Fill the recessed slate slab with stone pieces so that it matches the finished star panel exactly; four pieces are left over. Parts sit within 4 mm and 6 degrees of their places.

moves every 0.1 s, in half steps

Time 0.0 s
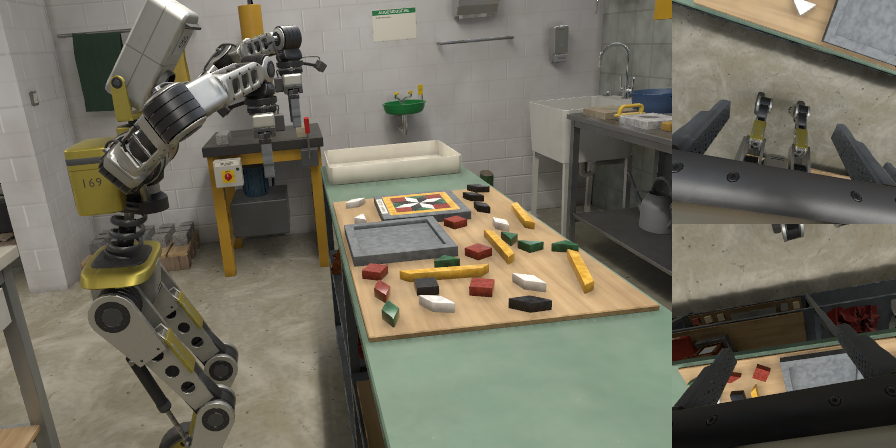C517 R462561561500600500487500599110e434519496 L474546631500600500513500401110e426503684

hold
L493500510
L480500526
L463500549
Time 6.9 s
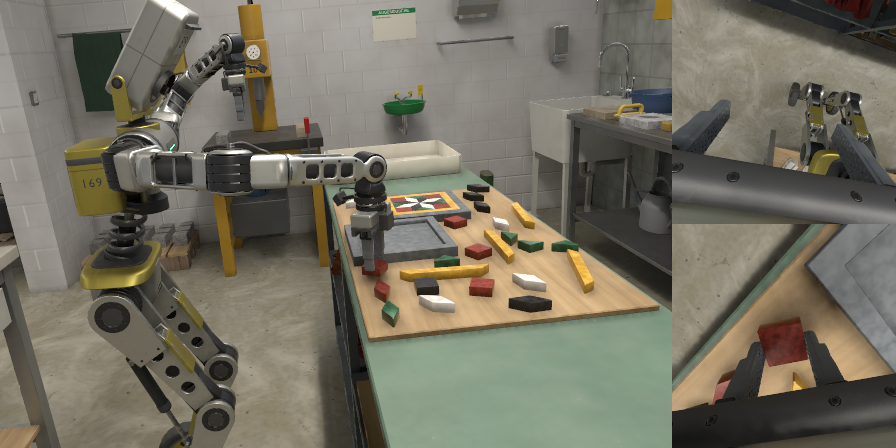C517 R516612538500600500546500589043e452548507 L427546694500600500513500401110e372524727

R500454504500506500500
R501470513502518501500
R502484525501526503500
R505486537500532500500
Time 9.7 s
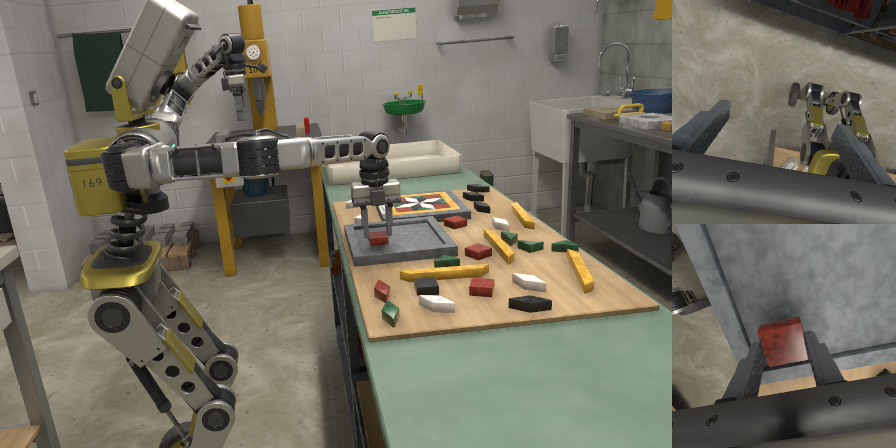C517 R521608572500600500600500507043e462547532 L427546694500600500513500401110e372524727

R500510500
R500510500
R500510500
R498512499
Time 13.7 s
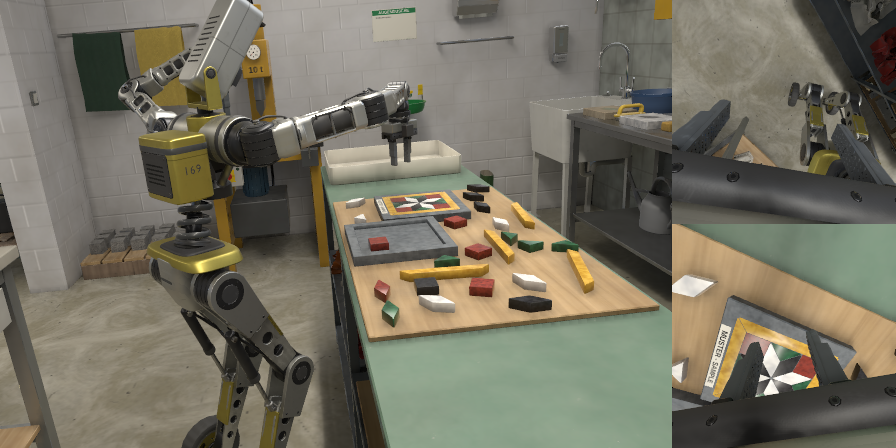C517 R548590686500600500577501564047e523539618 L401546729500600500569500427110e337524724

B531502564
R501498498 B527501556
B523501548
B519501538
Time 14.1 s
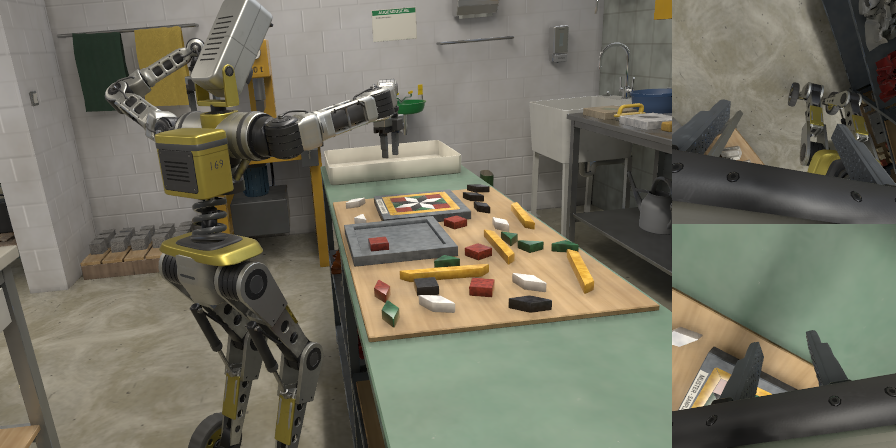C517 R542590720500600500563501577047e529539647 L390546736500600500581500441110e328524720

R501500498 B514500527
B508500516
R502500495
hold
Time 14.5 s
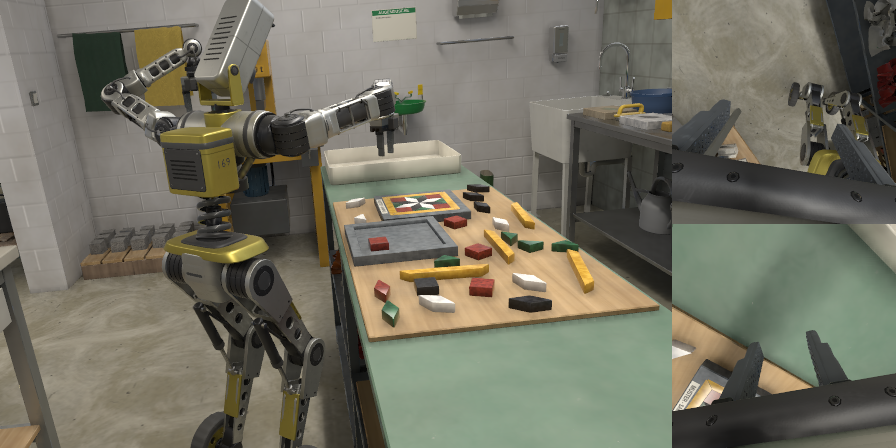C517 R540590727500600500560500580047e531539656 L387546737500600500583500445110e326524718

hold
hold
hold
hold
R515504485500506500500
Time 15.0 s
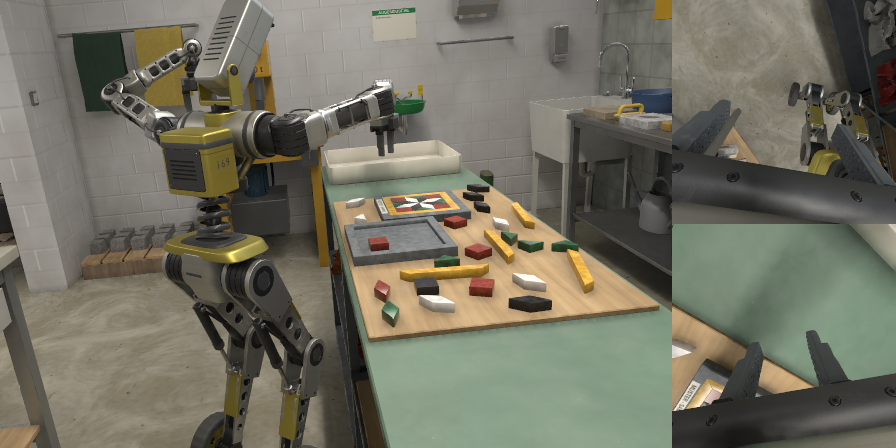C517 R540590727500600500560500580047e531539656 L387546737500600500583500445110e326524718

R534510467500514500500
R557518447500518500500
R572524432500520500500
R580526424500522500500
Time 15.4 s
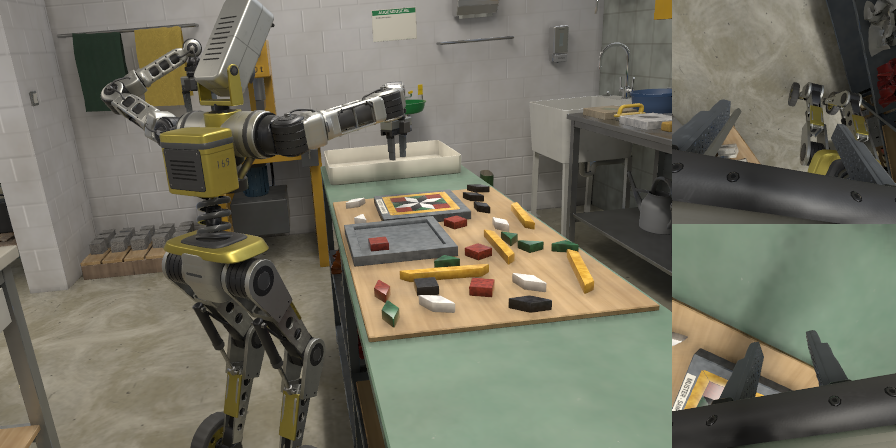C517 R549592719500600500568500573047e537541646 L387546737500600500583500445110e326524718

R581526422500522500500
R580524424500520500500
R583524423500520500500
R583524423500520500500
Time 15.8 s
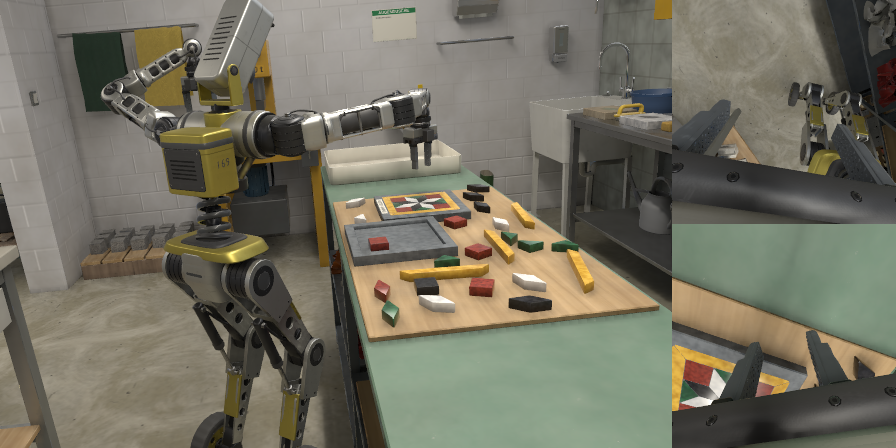C517 R568599701500600500580500560047e543544633 L387546737500600500583500445110e326524718

R581526422500522500500
R580524424500522500500
R580524424498520499500
R580524424498520499500
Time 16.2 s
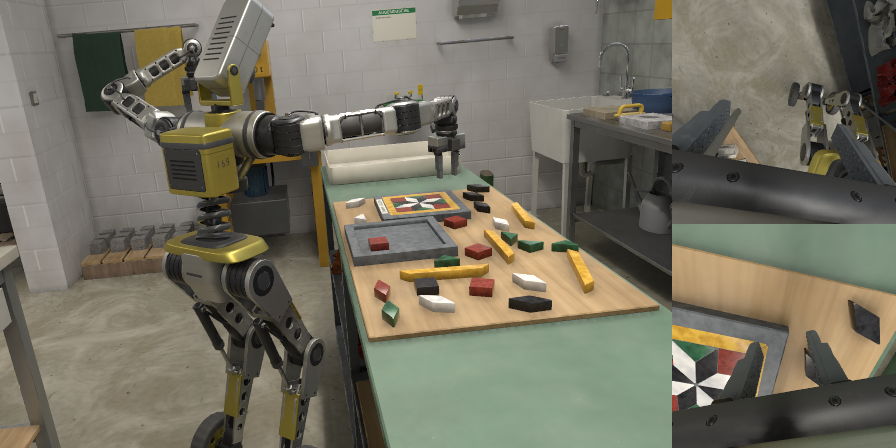C517 R584603686500600500587500549047e545547625 L387546737500600500583500445110e326524718

R578524428500520500500
R564520441500520500500
R544514461500516500500
R522506481
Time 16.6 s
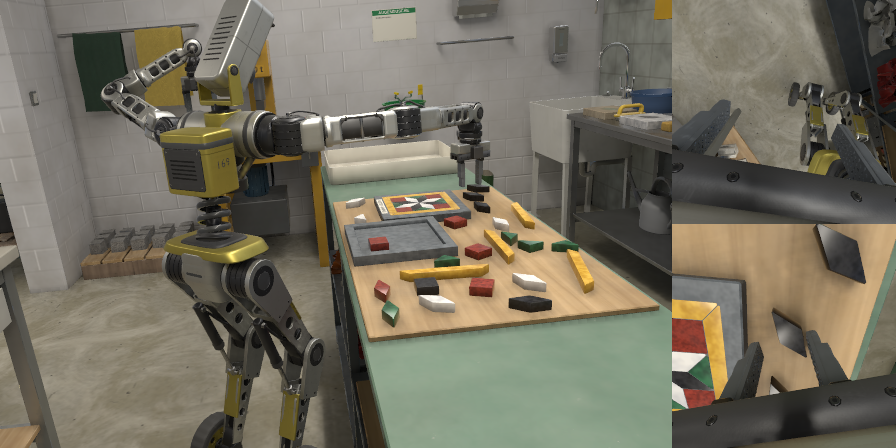C517 R599608672499600500594501535047e545549625 L387546737500600500583500445110e326524718

R507502494499504497500
hold
hold
R501516503500498500500
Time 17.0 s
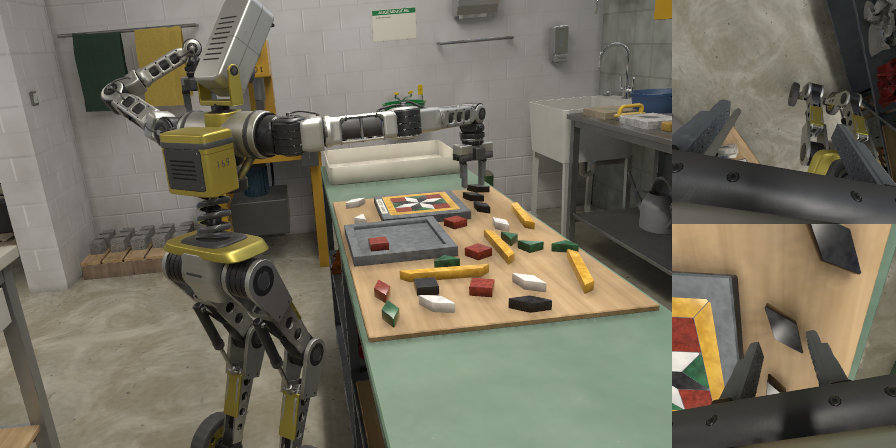C517 R600608671500600500595500533047e545549624 L387546737500600500583500445110e326524718

R503530503
R501534503
R502528501
R500518500
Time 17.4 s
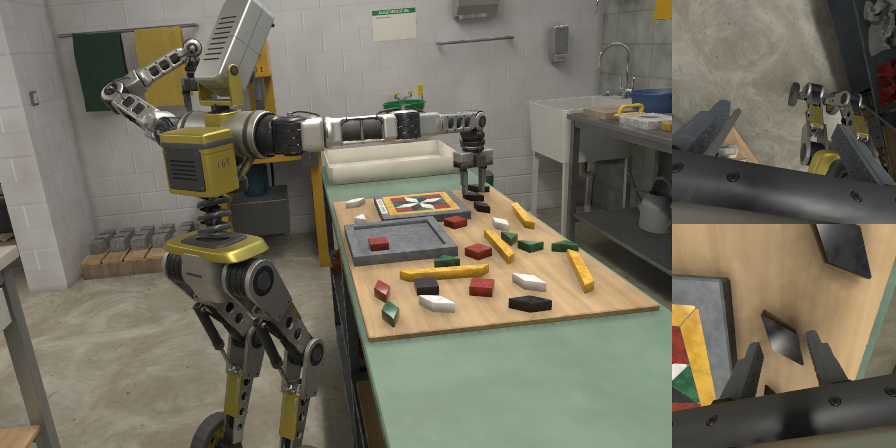C517 R601615671500600500594500533047e545552626 L387546737500600500583500445110e326524718

hold
hold
hold
R500500500500498500473
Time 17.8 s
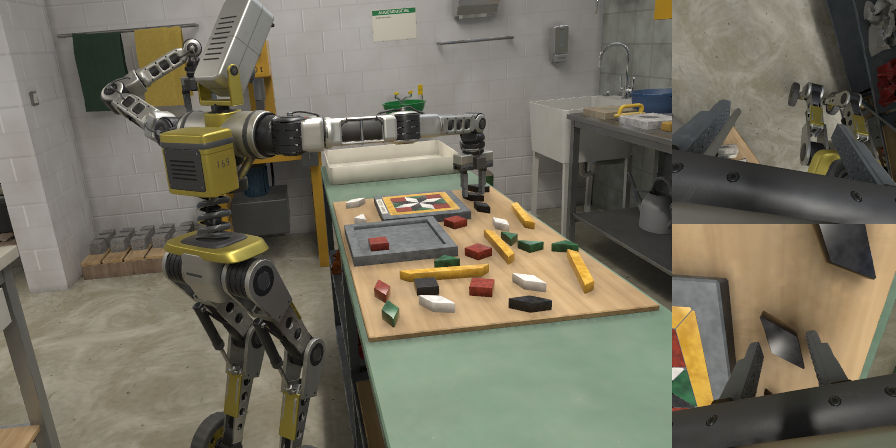C517 R601616671500600500594500534045e545553626 L387546737500600500583500445110e326524718

hold
R500500500500500500500
hold
R500494500
R500482500
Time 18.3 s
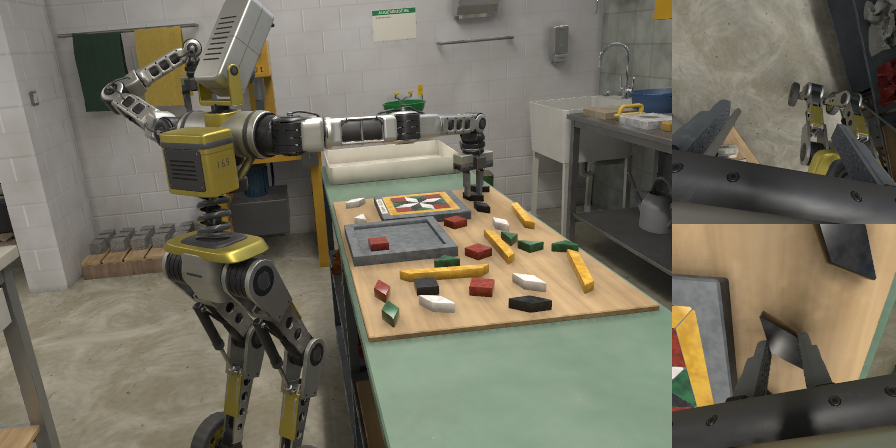C517 R601615671500600500594500534030e545553626 L387546737500600500583500445110e326524718

R500468500
R500454500
R495456491500498500500
R483470475500494500500
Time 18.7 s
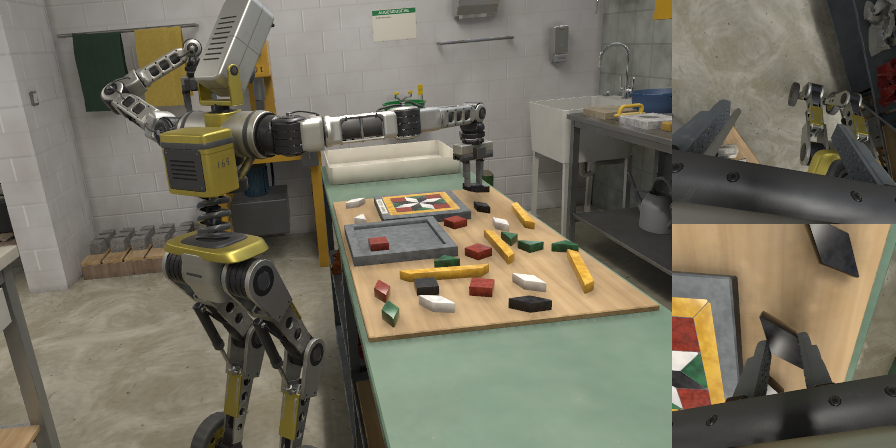C517 R600607671500600500594500534030e545549624 L387546737500600500583500445110e326524718

R467484450500490500500e508480409
R453490429499486502500
R442490415501486503500
R438490409501486503500
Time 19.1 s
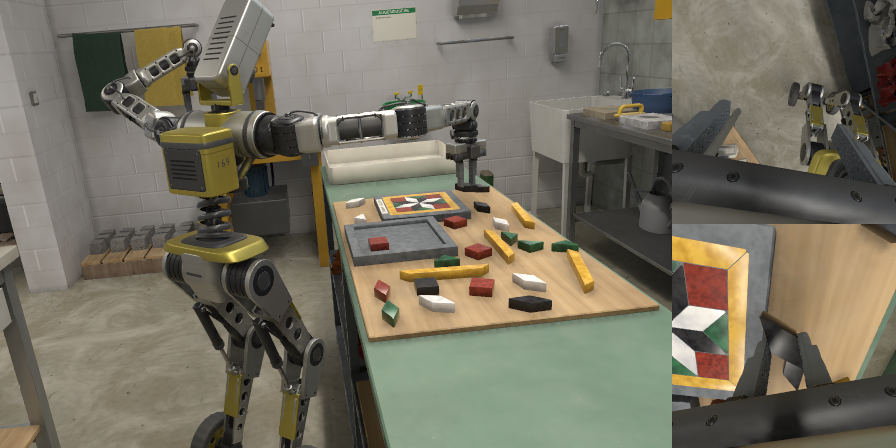C517 R592604657500600500590500543030e546546601 L387546737500600500583500445110e326524718

R439490407499486502500
R439492407499486502500
R438494409499486502500
R439494407499484502500
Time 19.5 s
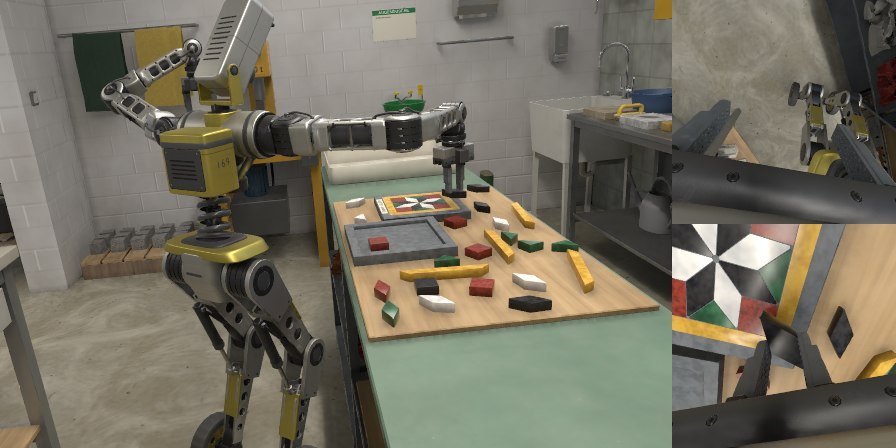C517 R578603637500600500586500552030e538549577 L387546737500600500583500445110e326524718

R439496407500484500500
R439496407500486500500e432524413
R439498407499486502500e428530422
R441500408499486502500
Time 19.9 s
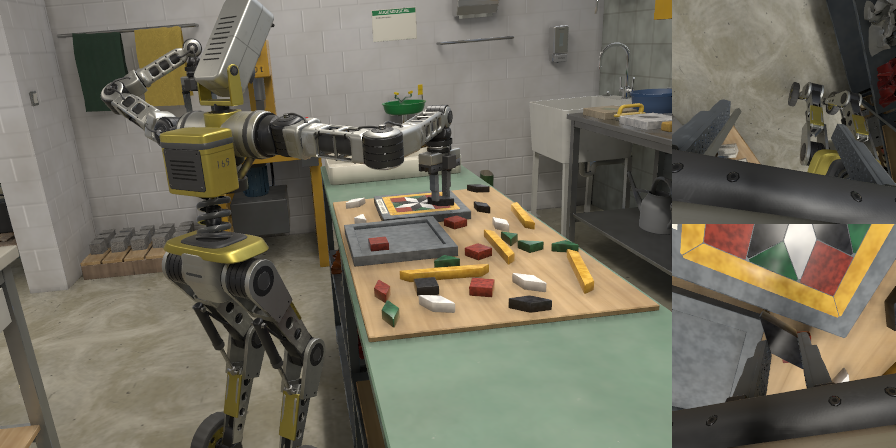C517 R566602618501600500579499561030e524554558 L387546737500600500583500445110e326524718

R441502408499484502500
R440502405499484502500
R439504407499486502500
R439506407499486502500e397494452
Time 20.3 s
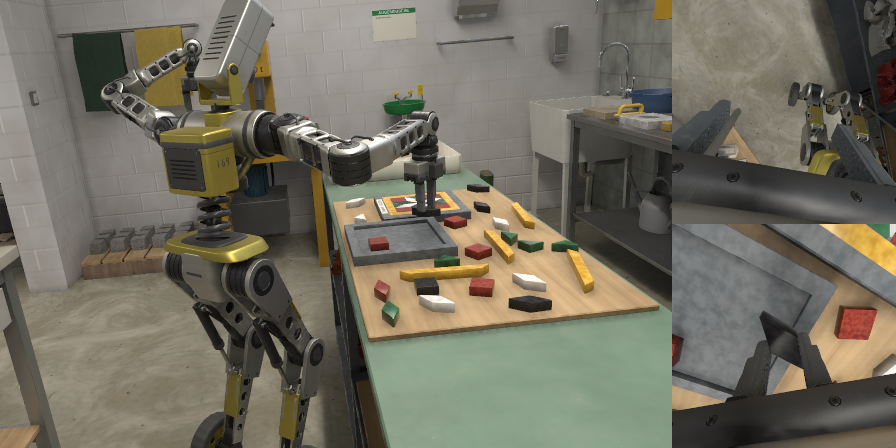C517 R553603598500600500572500569030e504558545 L387546737500600500583500445110e326524718

R445506416499486502500
R458506437500488500500
R473506462500490500500
R490504483
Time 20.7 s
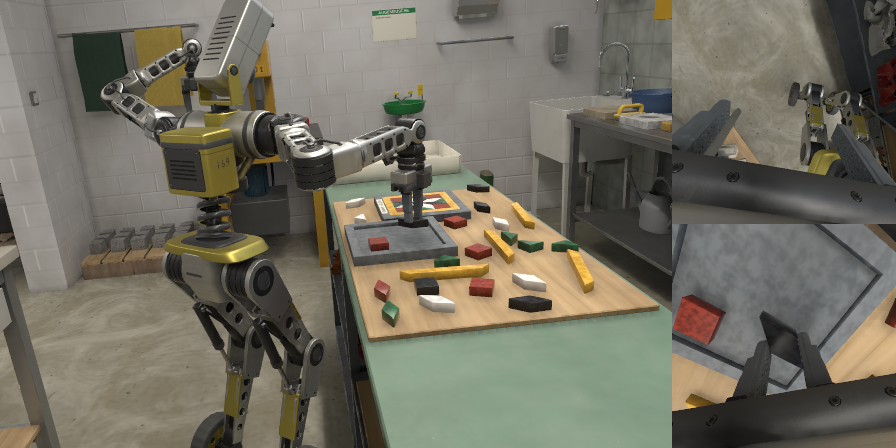C517 R543604584500600500565500576030e488556539 L387546737500600500583500445110e326524718

R498500495
hold
hold
R502502501
R501506503500502500500
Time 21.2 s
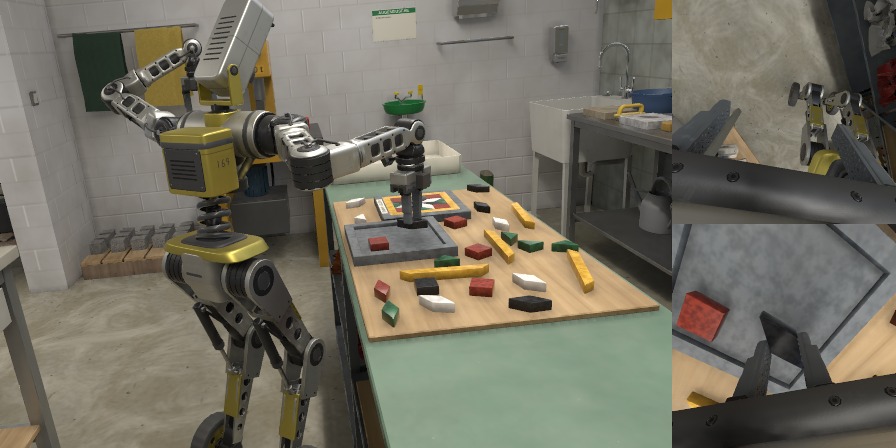C517 R543604583500600500565500576030e487556539 L387546737500600500583500445110e326524718

R501510503
R499512502
R500512500
R500512500
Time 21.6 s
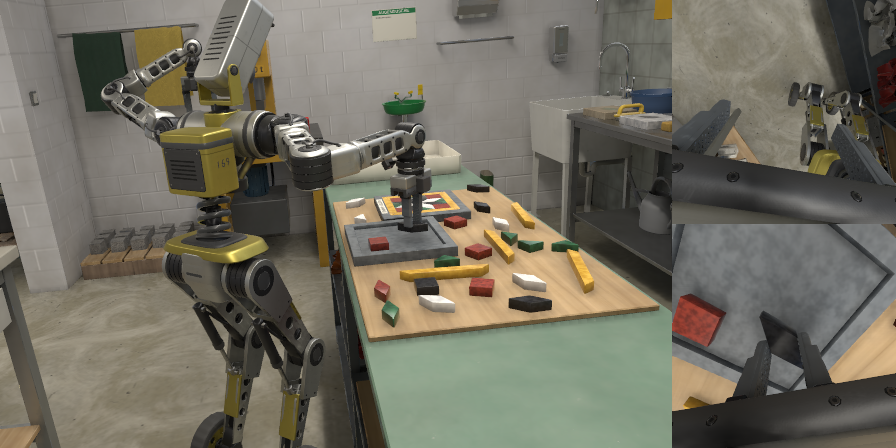C517 R543607584500600500566500575030e487556539 L387546737500600500583500445110e326524718

R500510500e496508498
R498510499e499510502
R500510500
R500512500
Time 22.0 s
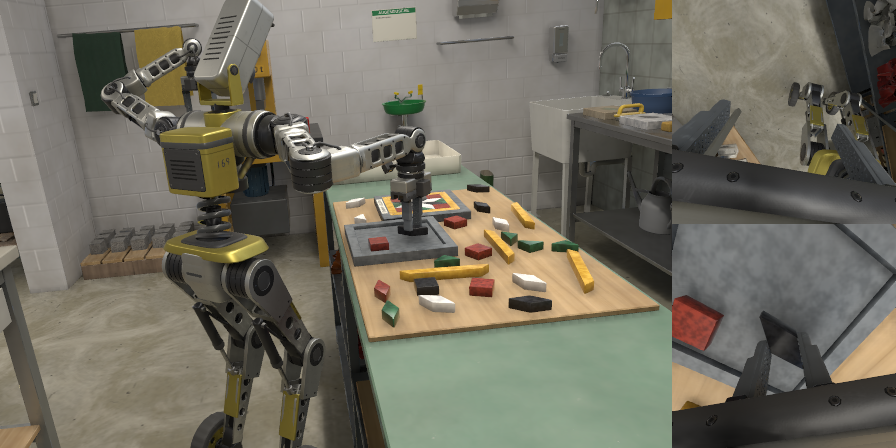C517 R543609583500600500566500575030e487558539 L387546737500600500583500445110e326524718

R500512500
R500510500
R500510500
hold
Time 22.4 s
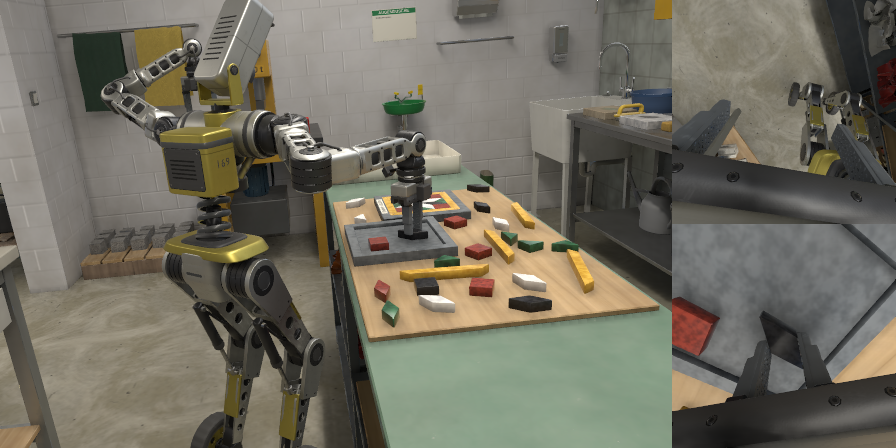C517 R543612584500600500566500575030e487558539 L387546737500600500583500445110e326524718

hold
R500500500500500500510
R500500500500500500505
hold
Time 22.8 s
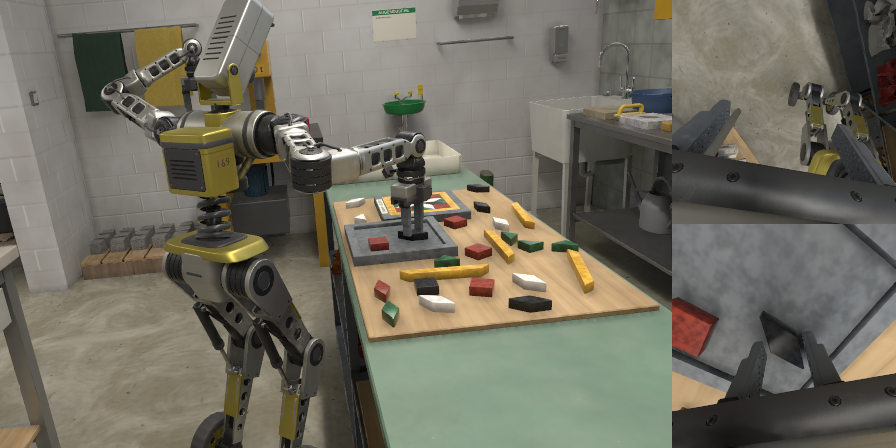C517 R543612584500600500566500575039e487558539 L387546737500600500583500445110e326524718

hold
hold
R500490500
R500476500
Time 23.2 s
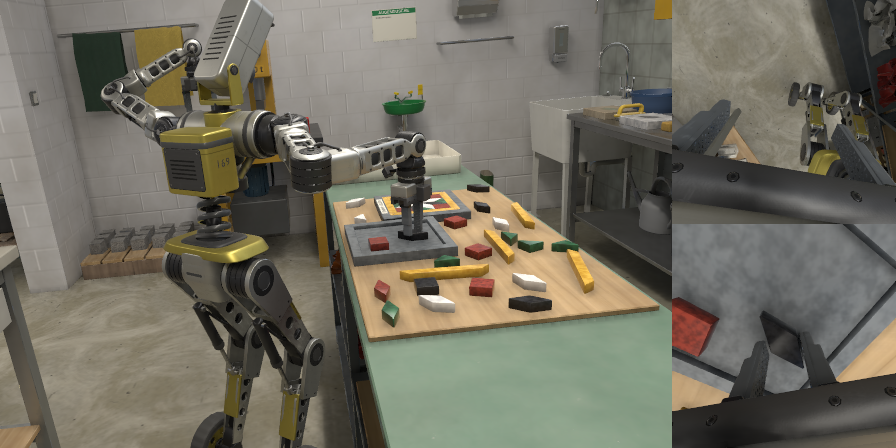C517 R543612584500600500566500575035e487558539 L387546737500600500583500445110e326524718

R509472509
R524480524500502500512
R546486545e570502520
R563488565500502500500e596498534
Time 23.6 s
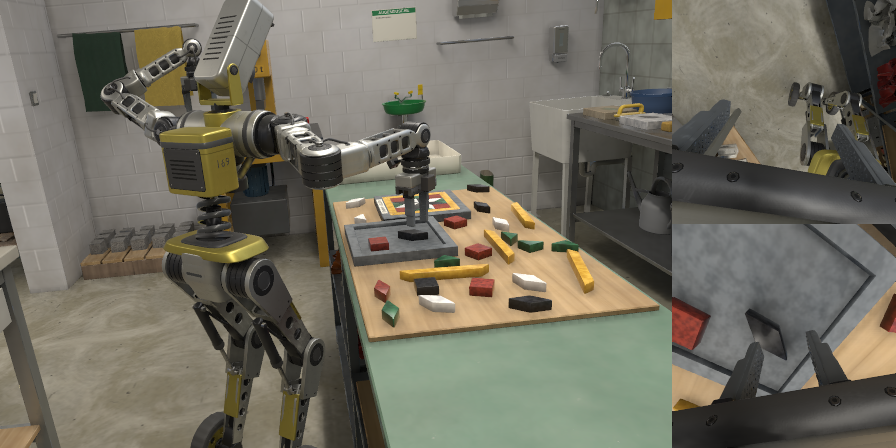C517 R548606588500600500566500575047e495557541 L387546737500600500583500445110e326524718

R575488577500502500500e604492542
R577490578e603488553
R577492578500504500500e598486561
R577496578e589484566
